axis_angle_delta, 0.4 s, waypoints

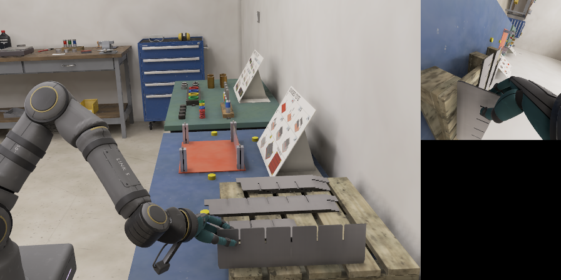R 543 64 950, 87 -1 -49, 1 100 0, 12, tips 12 27 104, 20 52 105, 5 52 106. Base. Camera 482 -742 1444, 3 95 -32, 100 -4 -3

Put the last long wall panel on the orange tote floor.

position: 9.7 -0.5 -0.2; rotation: 0.02 1.00 -0.02 26.1; thumb: 0.0 0.0 0.0; index: 0.0 0.1 0.0; middle: 0.0 0.0 0.0
base: 0.0 0.0 0.0
